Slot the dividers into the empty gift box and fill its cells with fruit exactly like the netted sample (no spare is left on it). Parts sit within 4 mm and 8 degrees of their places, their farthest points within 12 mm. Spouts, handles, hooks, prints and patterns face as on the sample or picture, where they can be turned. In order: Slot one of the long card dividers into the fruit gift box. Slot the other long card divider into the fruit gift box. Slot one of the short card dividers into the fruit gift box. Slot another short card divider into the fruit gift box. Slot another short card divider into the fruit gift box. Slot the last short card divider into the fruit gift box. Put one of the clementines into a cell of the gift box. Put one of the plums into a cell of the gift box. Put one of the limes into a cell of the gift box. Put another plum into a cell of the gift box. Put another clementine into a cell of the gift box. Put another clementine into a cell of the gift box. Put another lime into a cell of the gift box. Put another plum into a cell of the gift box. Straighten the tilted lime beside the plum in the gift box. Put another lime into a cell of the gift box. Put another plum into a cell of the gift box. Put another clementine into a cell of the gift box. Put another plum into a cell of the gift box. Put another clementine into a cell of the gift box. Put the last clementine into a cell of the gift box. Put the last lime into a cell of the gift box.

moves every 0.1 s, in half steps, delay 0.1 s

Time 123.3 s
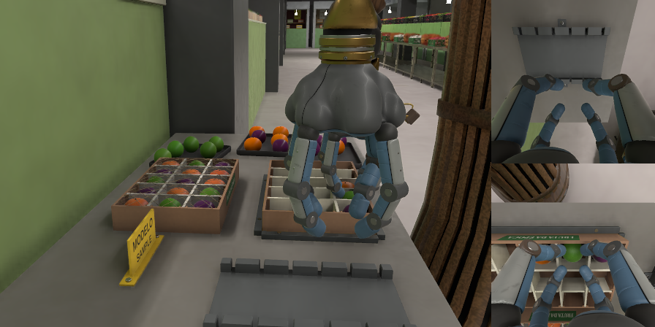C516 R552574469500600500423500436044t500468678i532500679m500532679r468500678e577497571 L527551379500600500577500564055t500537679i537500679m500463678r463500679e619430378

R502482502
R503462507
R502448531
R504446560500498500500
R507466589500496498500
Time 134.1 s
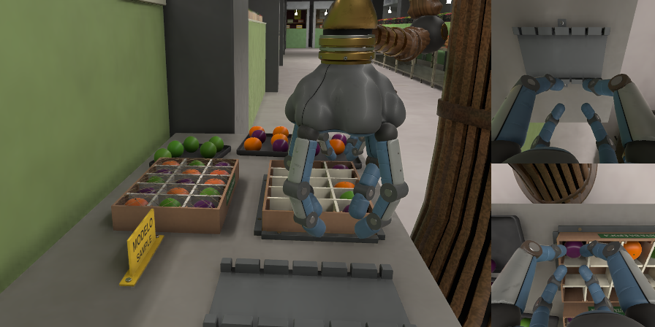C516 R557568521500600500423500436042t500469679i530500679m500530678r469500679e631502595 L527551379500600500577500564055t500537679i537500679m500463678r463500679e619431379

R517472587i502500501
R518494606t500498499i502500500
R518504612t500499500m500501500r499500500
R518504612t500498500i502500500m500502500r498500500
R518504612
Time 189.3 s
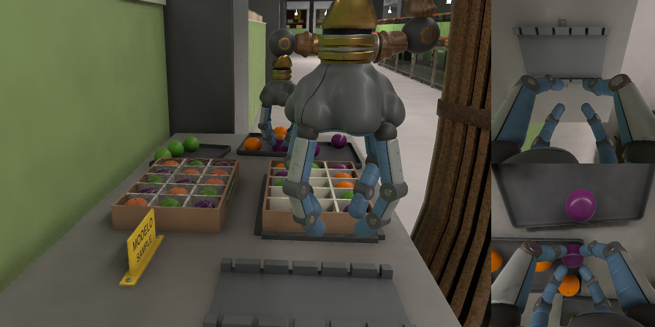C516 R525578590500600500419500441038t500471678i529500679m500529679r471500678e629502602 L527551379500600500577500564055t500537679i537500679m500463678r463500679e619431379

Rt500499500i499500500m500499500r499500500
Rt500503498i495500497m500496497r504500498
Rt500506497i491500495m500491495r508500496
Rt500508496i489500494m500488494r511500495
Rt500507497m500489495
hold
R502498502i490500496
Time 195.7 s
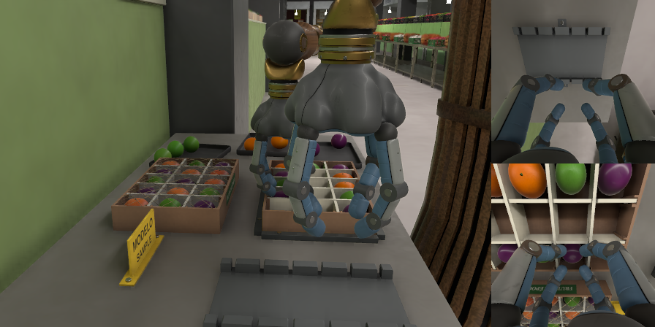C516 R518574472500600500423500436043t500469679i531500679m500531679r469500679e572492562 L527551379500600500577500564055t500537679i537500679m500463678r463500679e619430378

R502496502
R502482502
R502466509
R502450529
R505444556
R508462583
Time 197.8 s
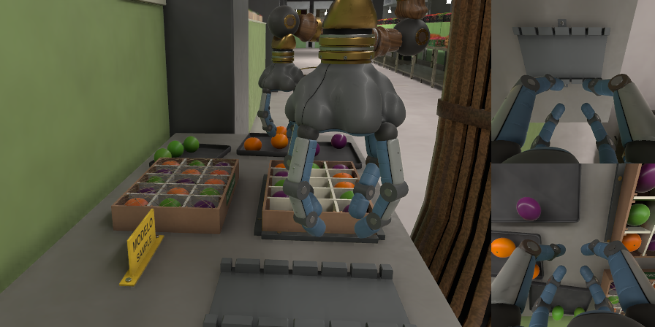C516 R524564563500600499423499436047t500467679i533500679m500533679r467500679e620504600 L527551379500600500577500564055t500537679i537500679m500463678r463500679e619431378

R511502610
R509500610t500499500i501500500m500501500r499500500
R510500612
R510502612
R511502610
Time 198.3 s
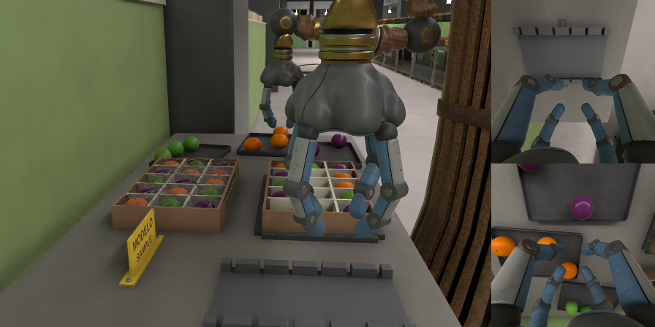C516 R526564593500600499423499436049t500466679i534500679m500534679r466500679e629502602 L527551379500600500577500564055t500537679i537500679m500463678r463500679e619431379

R509500610
R509500610
R509500610
R509502608
R510502602
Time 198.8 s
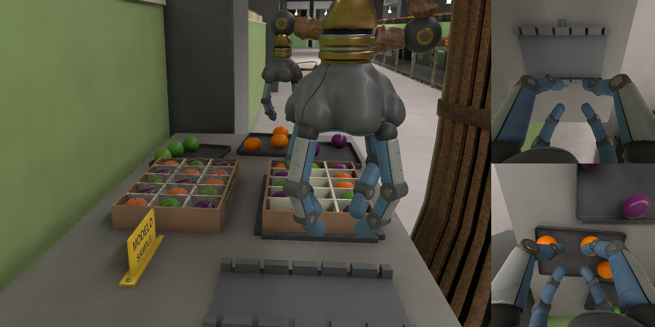C516 R528564623500600499423499436049t500466679i534500679m500534679r466500679e630502603 L527551379500600500577500564055t500537679i537500679m500463678r463500679e619431379

R509500579
R504500550
R502500523
R502500509
hold
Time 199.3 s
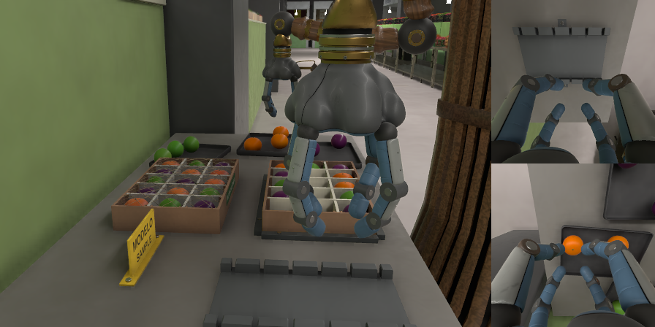C516 R529565638500600499423500436049t500466679i534500679m500534679r466500679e627503603 L527551379500600500577500564055t500537679i537500679m500463678r463500679e619431379

hold
hold
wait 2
R502502502
hold
hold
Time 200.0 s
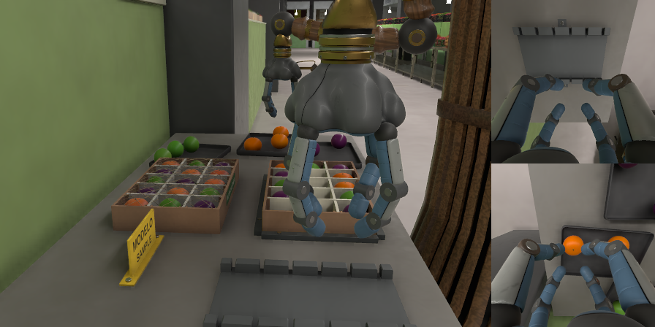C516 R529565638500600500423500436049t500466679i534500679m500534679r466500679e627503603 L527551379500600500577500564055t500537679i537500679m500463678r463500679e619431379

hold
R500510502
R500524502
R500540500500498500500
R502550500500496500500
R502548502
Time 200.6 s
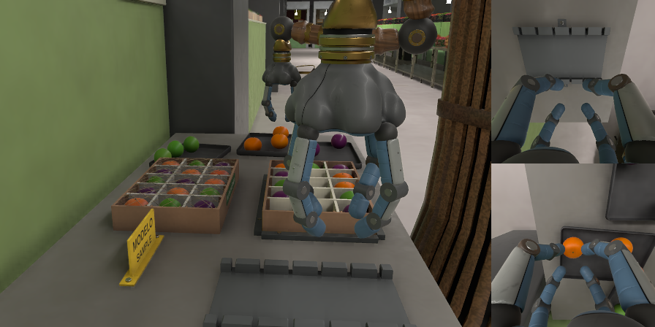C516 R529570637500600500424500435049t500466679i534500679m500534679r466500679e627503603 L527551379500600500577500564055t500537679i537500679m500463678r463500679e619431379

R502538502500498500500t500503500i496500500m500496500r503500500
R502522502t500506500i494500500m500494500r506500500
R502510502i494500500
R502504502t500506500i494500500m500494500r506500500
Rt500502499i496500498m500496498r503500498
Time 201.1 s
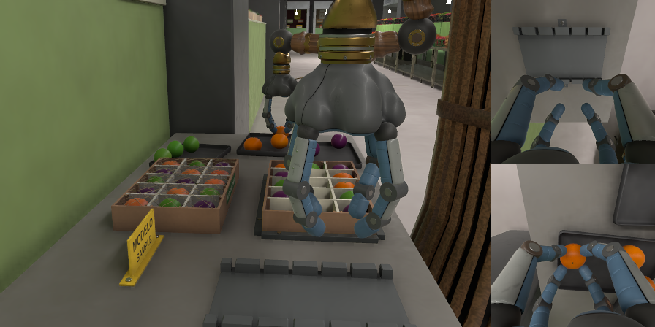C516 R529578637500600500425500434040t500470679i530500680m500530679r470500679e627503603 L527551379500600500577500564055t500537679i537500679m500463678r463500679e619431379

Rt500505497i491500496m500492496r507500496
Rt500508495i487500493m500488493r512500494
hold
Rm500489495r511500495
Rt500504498i492500496m500493497r507500497
R502496502i493500497
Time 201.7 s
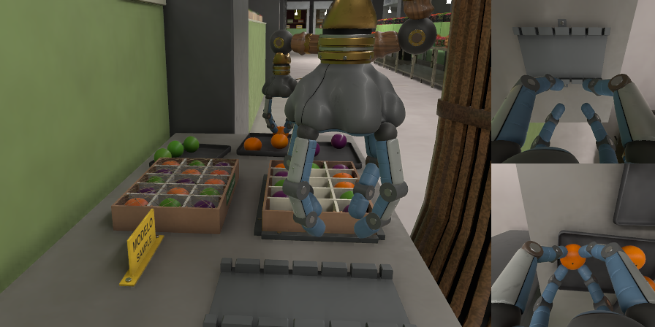C516 R529579637500600500425500434036t500472678i527500679m500528678r472500678e627503603 L527551379500600500577500564055t500537679i537500679m500463678r463500679e619431379

R502490502
R502484502
R500470502
R500458502
R502470502t500506498i491500496m500492497r508500497
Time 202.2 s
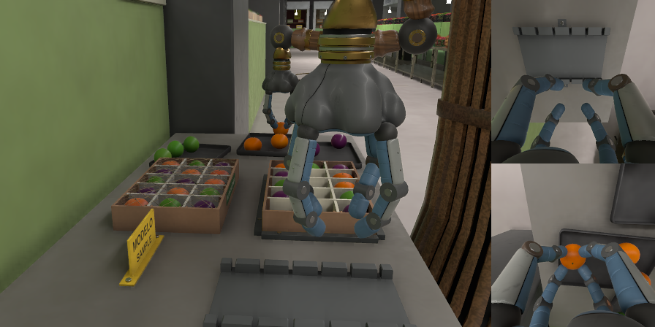C516 R529574637500600500425500434037t500472678i528500679m500528678r472500678e627503603 L527551379500600500577500564055t500537679i537500679m500463678r463500679e619431379

Rt500507497i490500495m500491496r509500496
R502500502i489500495m500489495r510500495
hold
R502496502
R502482502e495502493
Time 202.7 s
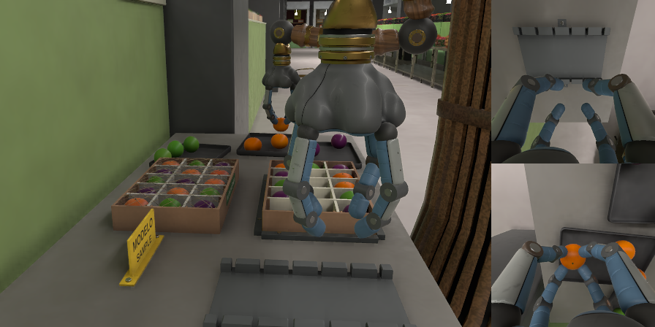C516 R529571637500600500425500434036t500472678i528500679m500528678r472500678e627503603 L527551379500600500577500564055t500537679i537500679m500463678r463500679e619431379

R501466496
R502458468
R505460434
R508474410
R507490395
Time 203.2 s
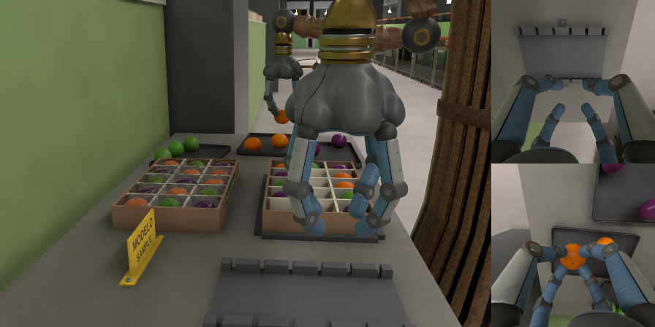C516 R529562628500600501425500434036t500472678i528500679m500528678r472500678e629502602 L527551379500600500577500564055t500537679i537500679m500463678r463500679e619431379

R508500389
R508502389
R508500391
R508500391
R508500391498502500500
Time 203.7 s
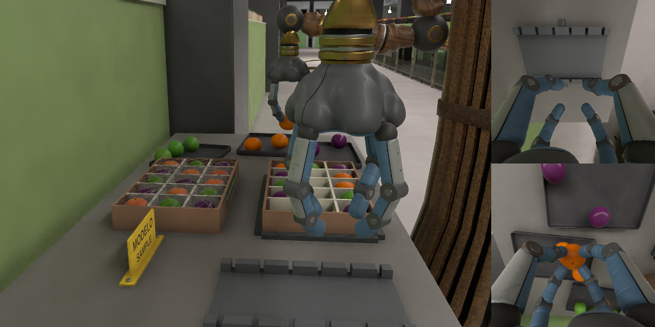C516 R531562597500600501425501434036t500472678i528500679m500528678r472500678e635501603 L527551379500600500577500564055t500537679i537500679m500463678r463500679e619431379

R508500389
R508498391
R508498391
R508500391
R509500392
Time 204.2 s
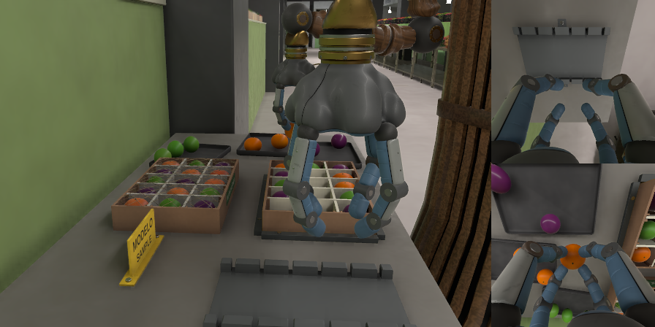C516 R534562566500600501424501435036t500472678i528500679m500528678r472500678e632502602 L527551379500600500577500564055t500537679i537500679m500463678r463500679e618431379

R508498391
R508498391
R508498391498502502500
R508498389
R508498391
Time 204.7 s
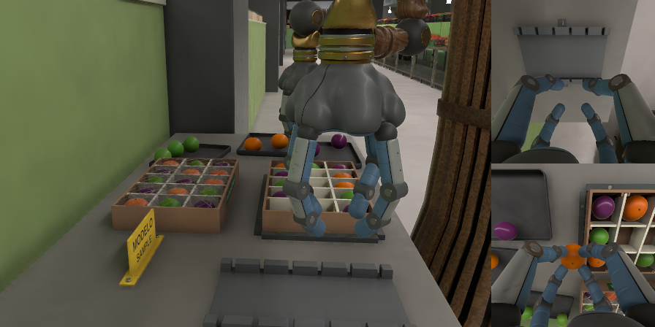C516 R536562536500600501423501436036t500472678i528500679m500527678r472500678e620504598 L527551379501600500577500564055t500537679i537500679m500463678r463500679e619431379

R508498391
R507498393
R506500401
R506512432
R503522466
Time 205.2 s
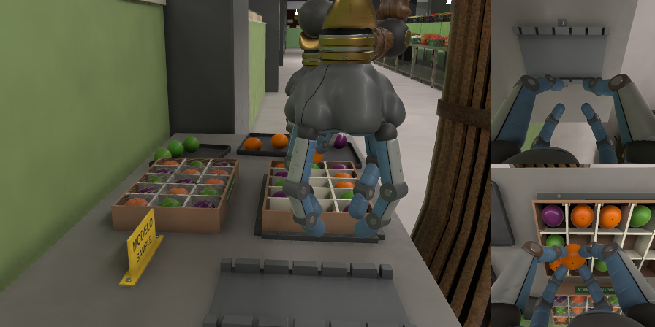C516 R538562507500600501423501436036t500472678i528500679m500528678r472500678e603504589 L527551378501600500577500564055t500537679i537500679m500463678r463500679e619430378

R502516492t500507497r509499496
hold
R501498504
hold
hold
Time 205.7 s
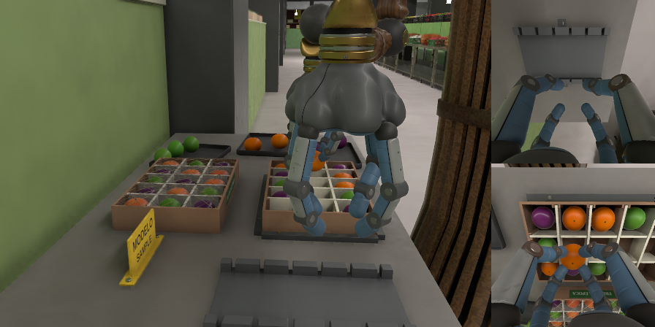C516 R538565505500600500423500436036t500472678i528500679m500527678r472499678e601504588 L527551379500600500577500564055t500537679i537500679m500463678r463500679e619430378

hold
R500512502
R500528502
R502536502
R502532502
R502522502
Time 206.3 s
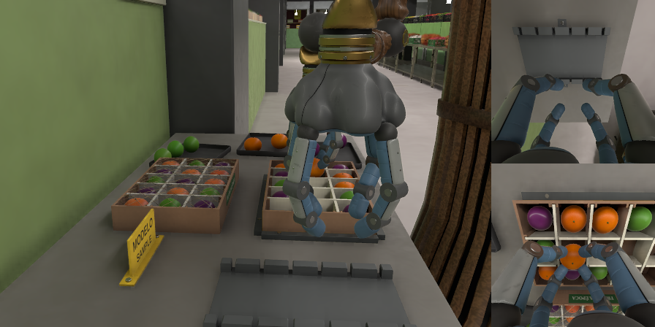C516 R538571504500600500423500436036t500472678i528500679m500527678r472499678e601504588 L527551379500600500577500564055t500537679i537500679m500463678r463500679e619430378

R502512502t500506497i491500496m500492497r507499497
R502504502t500502499i497500499m500497499r502500499
Rt500499500i501500500m500501500r499500500
Rt500499500i501500500m500501500r499500500
Rt500498500i502500500m500502500r498500500
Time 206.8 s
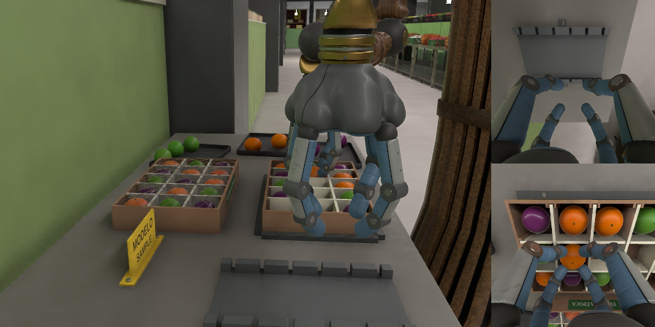C516 R538574504500600500423500436038t500471678i528500679m500528679r471499678e601504588 L527551379500600500577500564055t500537679i537500679m500463678r463500679e619430378

Rt500497500i505500500m500504500r497500500
Rt500497500m500504500r497500500
Rt500497500
Rm500502500r498501500
hold
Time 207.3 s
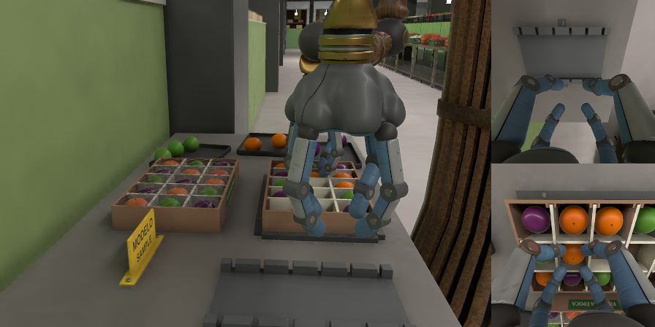C516 R538574504500600500423500436045t500468678i533500679m500532679r468499678e601504588 L527551379500600500577500564055t500537679i537500679m500463678r463500679e619430378

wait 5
R502498502
hold
hold
R502482502
R501464506
R505450525
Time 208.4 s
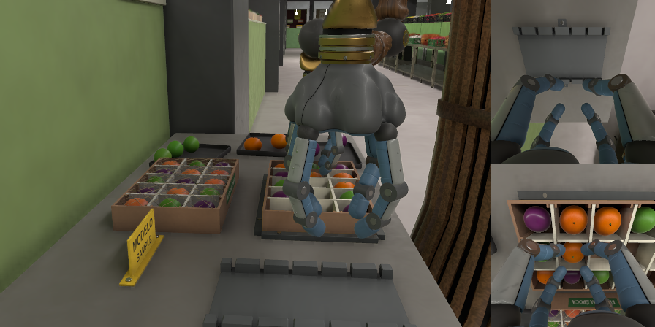C516 R538572504500600500423500436047t500466678i533500679m500533679r467500678e601504588 L527551379500600500577500564055t500537679i537500679m500463678r463500679e619430378

R508446551
R512464580
R517488599
R519502610
R517504609
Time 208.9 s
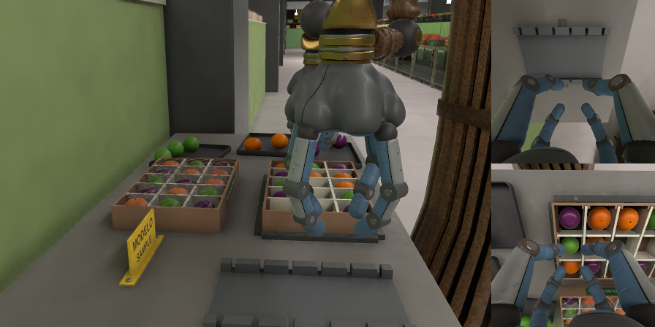C516 R540563522500600499424499436047t500466678i533500679m500533679r467500678e613504595 L527551379500600500577500564055t500537679i537500679m500463678r463500679e619430378

R517504609
R517504609r499500500
R517502609t500503499i495500498m500496498r504500498
R517502607t500501500i499500500m500499500r501500500e560486514
R517502607t500502499i496500498m500497499r503500499
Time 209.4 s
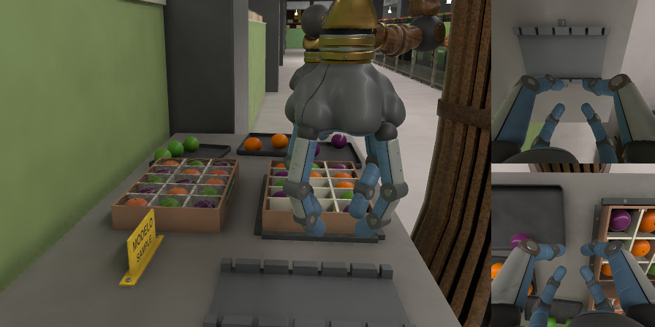C516 R544564552500600499424499435044t500468678i531500678m500532678r468500678e633502603 L527551379500600500577500564055t500537679i537500679m500463678r463500679e619431379

R517502607t500504499i493500498m500493498r506500498
R516502605t500499501i502500501m500501501r499500501
R515504599
R511502576i505500502m500505502
R507500548
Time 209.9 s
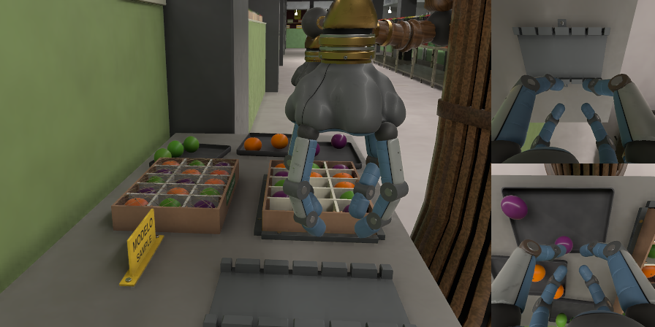C516 R548564579500600499424500436044t500468679i531500679m500531678r468500678e647497607 L527551379500600500577500564055t500537679i537500679m500463678r463500679e619431379

R504500523
hold
hold
hold
R502510500
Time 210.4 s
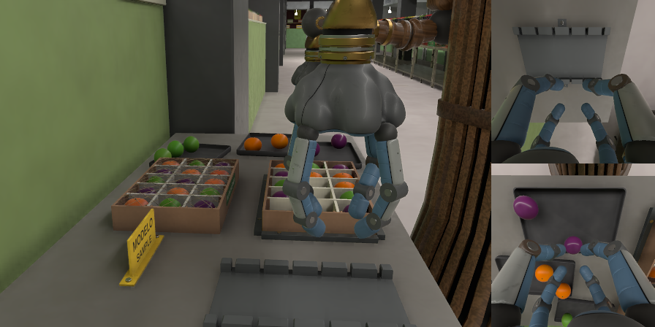C516 R548564583500600500423500436046t500467679i532500679m500532679r468500679e650496608 L527551379500600500577500564055t500537679i537500679m500463678r463500679e618431379

R502524500
R502542500
R502552502
R502548502
R502536502t500503500i497500500m500497500r502500500
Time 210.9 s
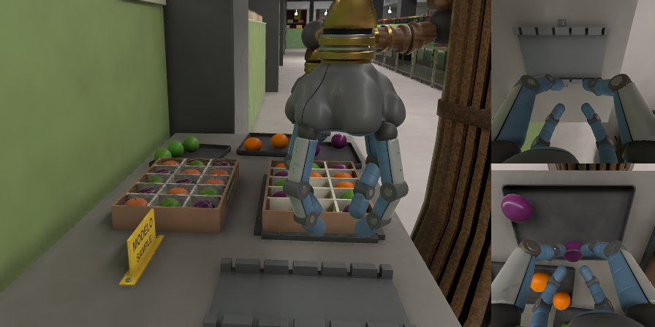C516 R548574583500600500423500436046t500467679i532500679m500532679r468500679e649496608 L527551379500600500577500564055t500537679i537500679m500463678r463500679e618431379

R502522502t500505500i495500500m500495500r508500500
R502510502t500505500i495500500r506500500
R502504502t500505500i495500500m500495500r505500500
Rt500505500i495500500m500495500r505500500
Rt500501500i499500500m500499500r501500500
